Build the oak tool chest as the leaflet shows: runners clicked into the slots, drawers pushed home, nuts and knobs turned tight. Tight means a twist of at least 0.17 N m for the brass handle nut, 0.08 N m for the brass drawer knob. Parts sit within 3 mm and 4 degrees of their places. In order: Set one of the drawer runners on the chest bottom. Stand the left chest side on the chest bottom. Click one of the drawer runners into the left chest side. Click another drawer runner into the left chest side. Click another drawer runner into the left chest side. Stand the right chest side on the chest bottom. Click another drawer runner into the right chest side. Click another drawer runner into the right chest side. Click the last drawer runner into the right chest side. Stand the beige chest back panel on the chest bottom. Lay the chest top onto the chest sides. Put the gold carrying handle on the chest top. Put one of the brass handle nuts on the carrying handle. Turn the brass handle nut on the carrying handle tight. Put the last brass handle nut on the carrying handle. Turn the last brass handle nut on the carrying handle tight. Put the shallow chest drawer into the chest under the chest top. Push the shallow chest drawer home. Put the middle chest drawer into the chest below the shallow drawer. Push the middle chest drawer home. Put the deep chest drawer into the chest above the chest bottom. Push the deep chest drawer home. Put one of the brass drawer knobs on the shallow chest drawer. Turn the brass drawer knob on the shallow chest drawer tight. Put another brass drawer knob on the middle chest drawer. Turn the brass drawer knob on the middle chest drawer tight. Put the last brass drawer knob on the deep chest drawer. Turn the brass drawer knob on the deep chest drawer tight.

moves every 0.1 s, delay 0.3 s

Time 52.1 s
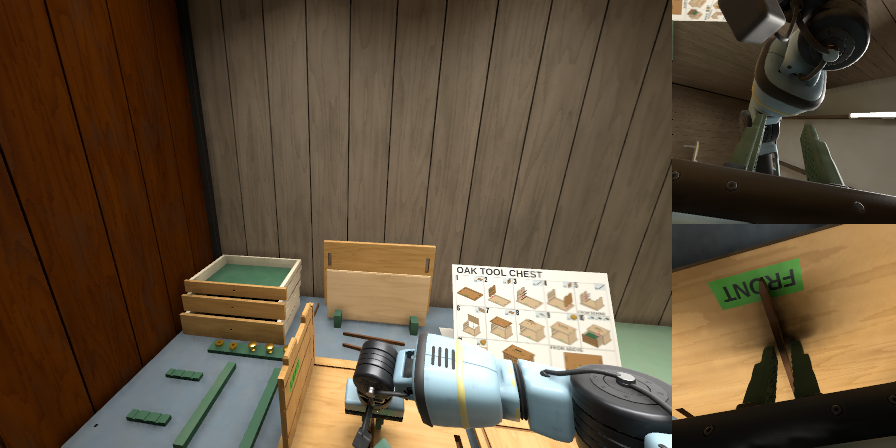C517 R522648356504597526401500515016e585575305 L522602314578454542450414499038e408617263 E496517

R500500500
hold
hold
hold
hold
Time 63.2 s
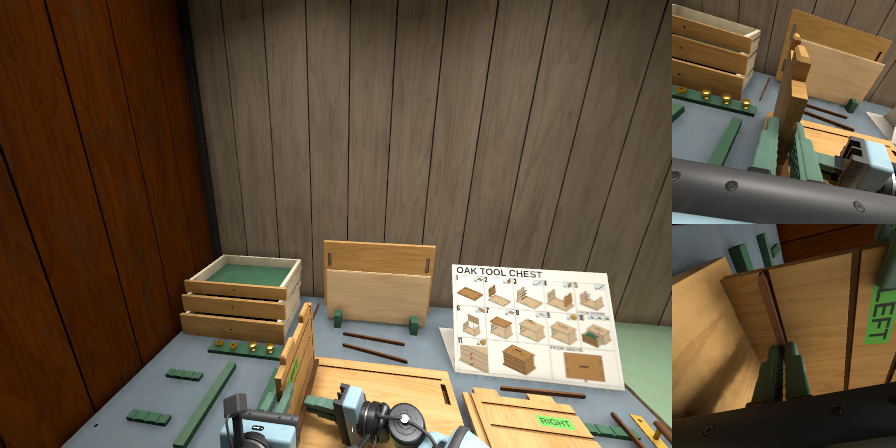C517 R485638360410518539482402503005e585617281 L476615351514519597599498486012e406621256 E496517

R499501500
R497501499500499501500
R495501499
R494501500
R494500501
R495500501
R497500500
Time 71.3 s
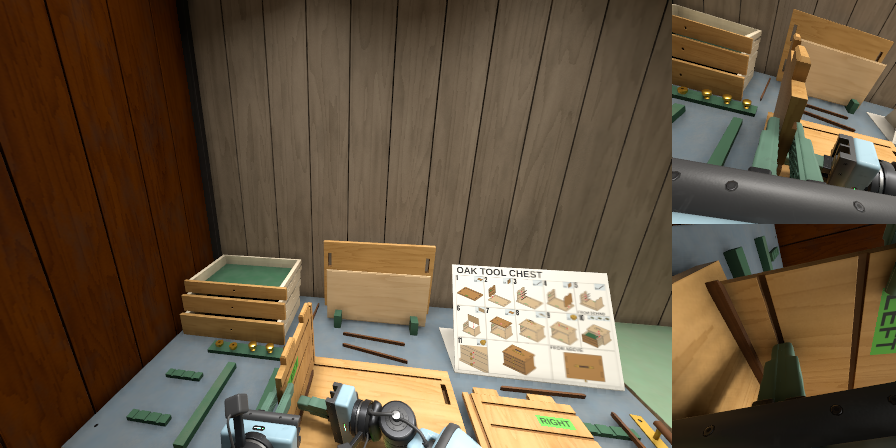C517 R482638361409517538482402503000e580617282 L476615351513519597599498487012e407622256 E496517

R491500501 L505500499
R490500501 L506500498
R488500501 L506499498
R487500502 L507499498
R486500501500499500500 L508499498
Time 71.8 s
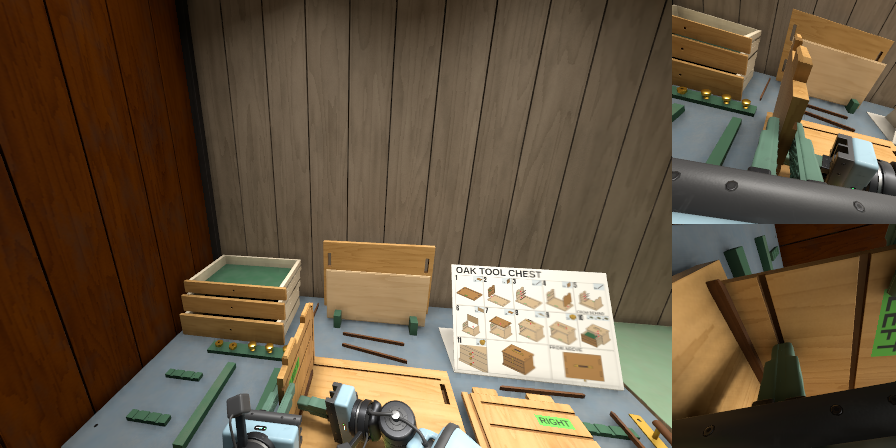C517 R481638361409517538482402503000e580617282 L477615351513519597599498487012e407622256 E496517

R487500501
R487499500 L508500497
R486499501 L509500497
R485499501 L510499497
R500500500500500500500 L500500500500500500500
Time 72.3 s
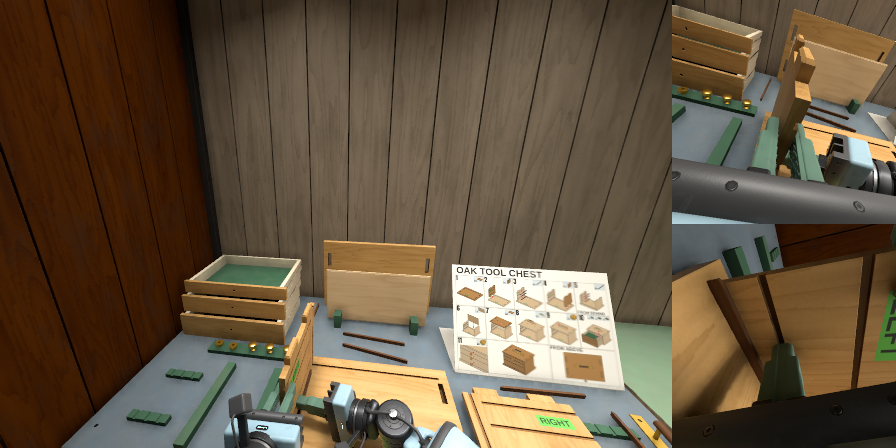C517 R480638362409517537482402503000e579617283 L477615351512519597599498488013e408622256 E496517

hold
R497499500
L501500500
hold
hold
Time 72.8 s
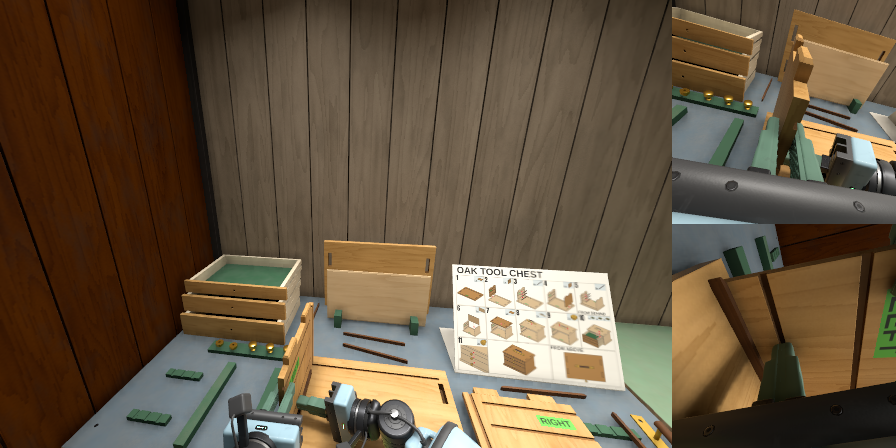C517 R481638362409518537482402503000e579617282 L477615351512519597599500488013e408622256 E496517

R500498498
R503497497 L501500499499501498500
R505497497 L500500499499501497500
R508499498 L500500499500501497500
hold
L502500499500501498500
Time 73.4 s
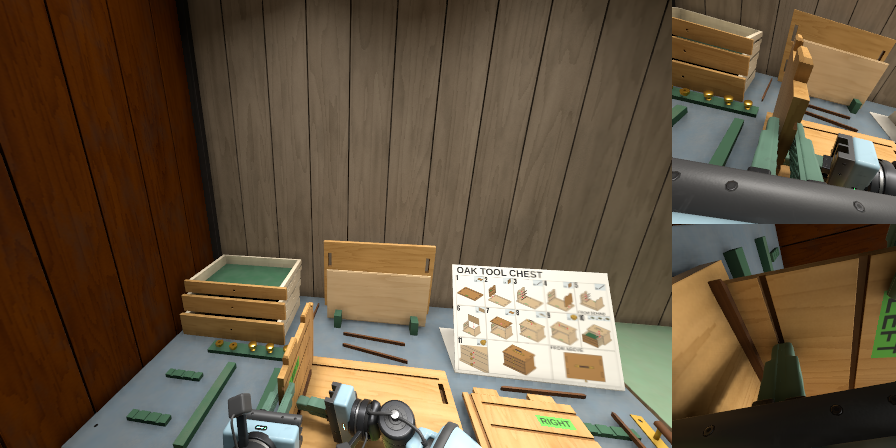C517 R481638361409518537482402503000e580617282 L477615351512519597599499488013e408622256 E496517

hold
hold
L500500500500500500500
hold
hold
hold
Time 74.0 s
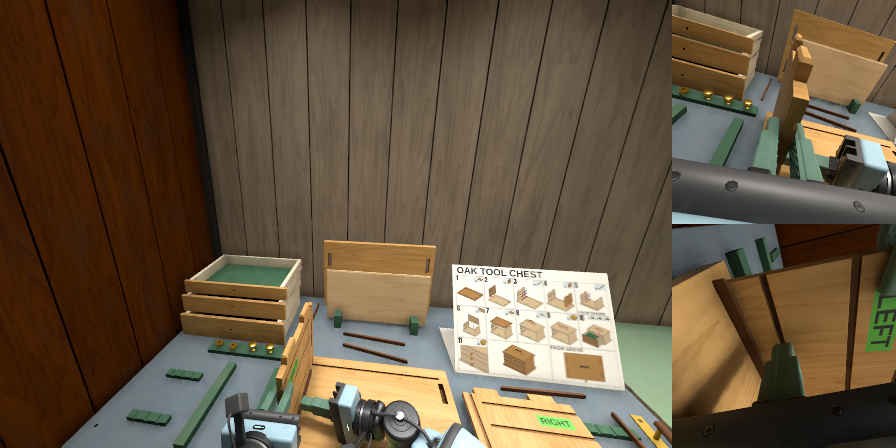C517 R483638360409518537482402503000e582617282 L476615351512519597599498488012e407622255 E496517

R510493496 L501500500500500499524
R518487493500500498510
R516490494499499493507
R509496496499497488505 L500500498500500499500
R506500498498497484500 L498498487499501498500
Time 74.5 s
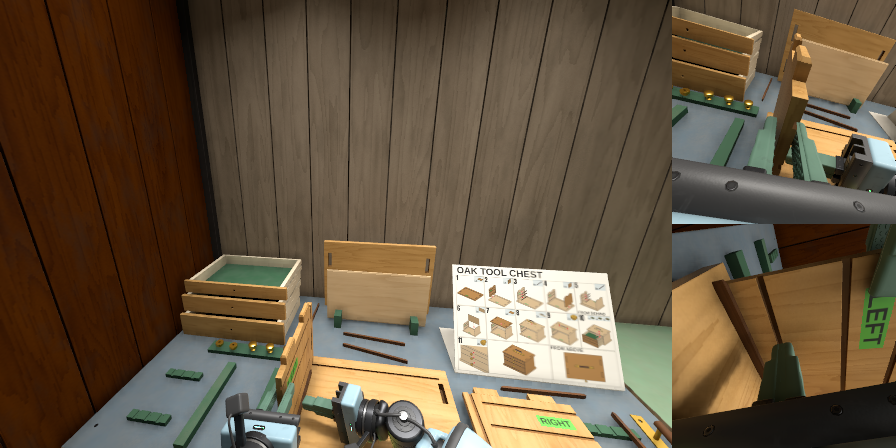C517 R486636359409518537482402503000e585616282 L476615351512519597599499487024e407622255 E496517

R505501500498497483505 L497496474500501498494
R506501501498497483500 L496499463502500499500
R507503500498497482505 L495507458504500499492e488509468
R507501501498498482500 L498522463506500499500e490510464
R507500502498498482505 L501537473506500500496e498511463
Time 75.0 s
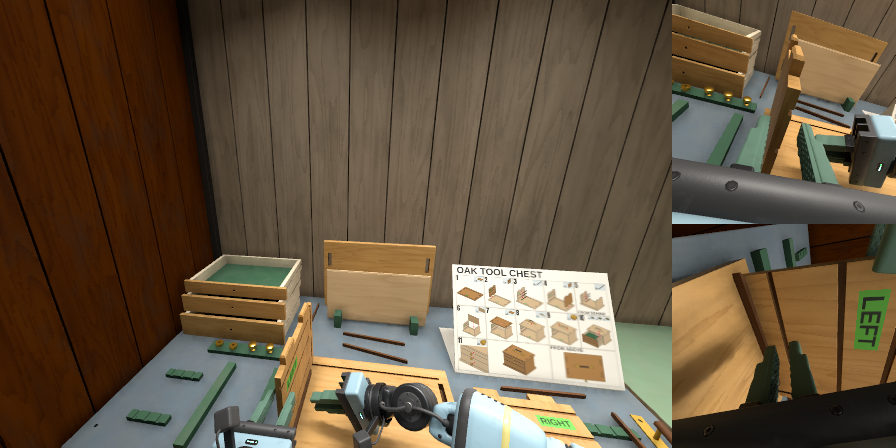C517 R491634358415541532458410504013e596599292 L476614343514519597599497486030e405623252 E496517

R507499501498498482500 L504545483506500500500e505511467
R509499501498498482506 L505548489506500500500e509511474
R509500500498499483500 L506548498506500500500e514511484
R509498499498499483506 L507544507506500500500e517509495
R509494498498499482500 L507527517505500499500
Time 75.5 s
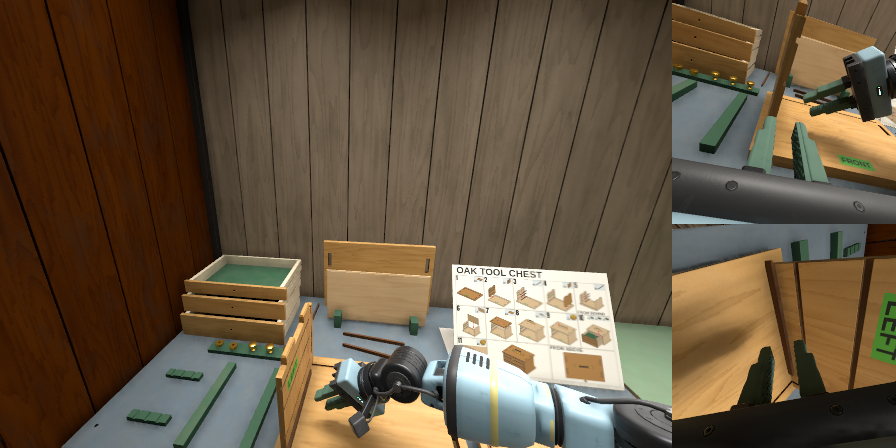C517 R495635359432568528430429504028e595583300 L476631327514508599599497486018e403629234 E496517

R511495498498500482500 L505510522503500500500
R510495496498500483500 L502502516501500500500
R511493494499501482500
R511491492499502482500
R511490492499502483500
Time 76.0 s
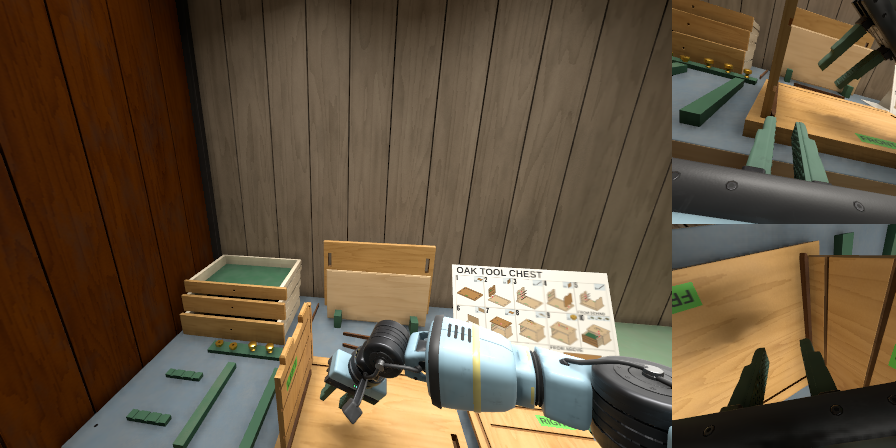C517 R501633358458587524410456505035e589572305 L479646334514500599599499486018e411633232 E496517

R512490492500503483500
R512489492500505483500e485479504
R510491494500505486500e486482503
R508493496501503490500
R505497498500502494500
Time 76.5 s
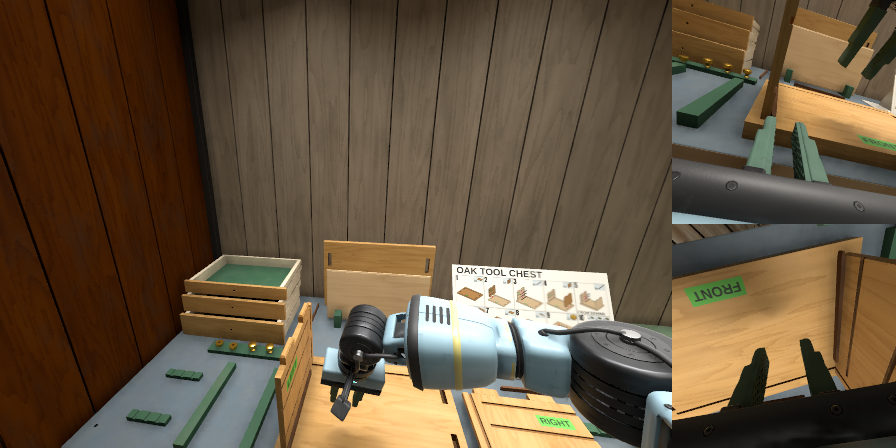C517 R507627354490596525401487509035e582562308 L479646334515500599599498485018e411633233 E496517

hold
R500500500500500500500
hold
hold
hold
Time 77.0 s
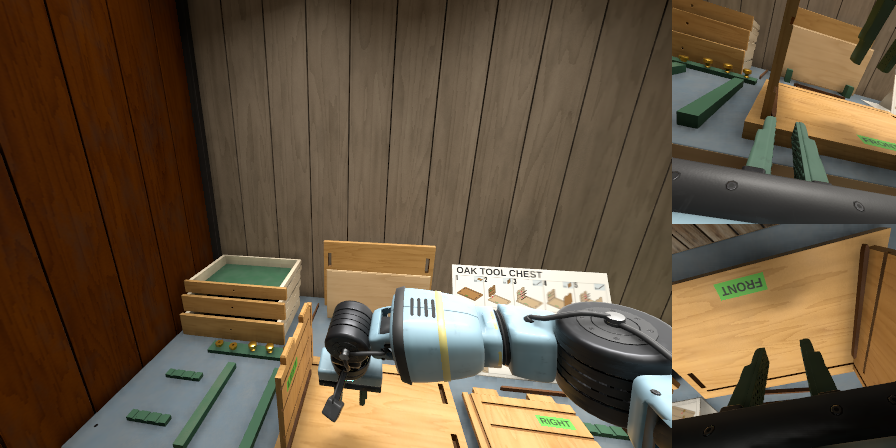C517 R510625353504597525401500514035e577556309 L479646334514500599599498486018e411633233 E496517

hold
L495500505498500502510
L490500510496499504514
L491499513496499503500
L495500515497500502500
L498501516498500501500
L501500516
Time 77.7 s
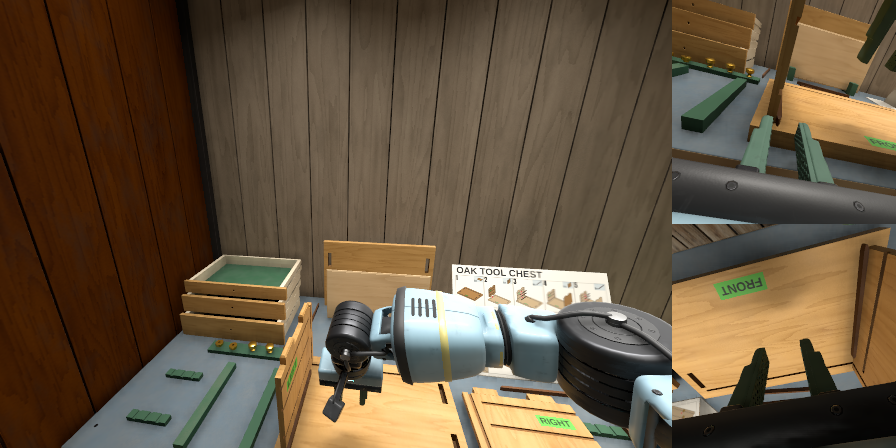C517 R510625353503597526401500514035e578556309 L477646336514503599599501486032e410632234 E496517

L502500516
L503501516e505498514
L502501517
L502501516
L501500510
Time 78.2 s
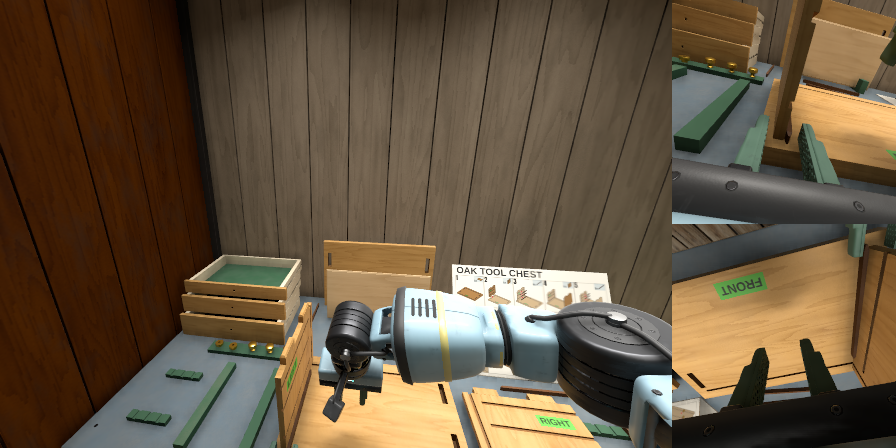C517 R510625353503597526401500514035e578556309 L476646345513507599599502487032e412631240 E496517

hold
hold
hold
L500500500500500500497
L500500500500500500496
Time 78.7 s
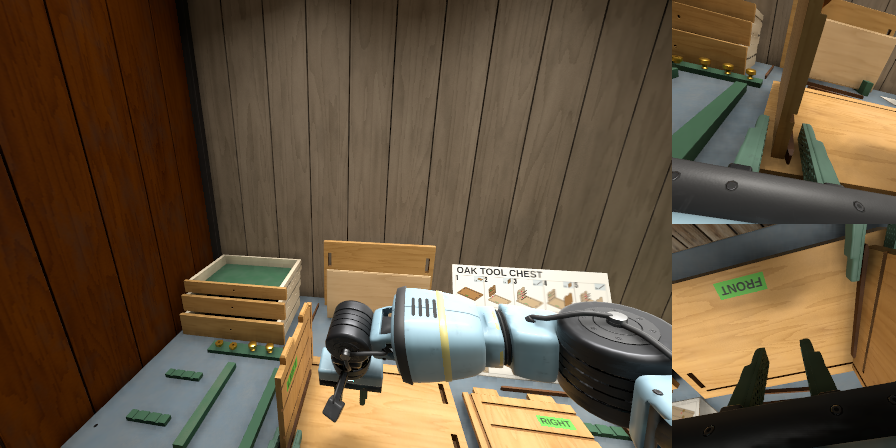C517 R510625352503597526401500514035e578556309 L476646351513506599599502487032e414630244 E496517

L500500500500500500497
hold
L500500499500500500497
hold
L500500500500500500497
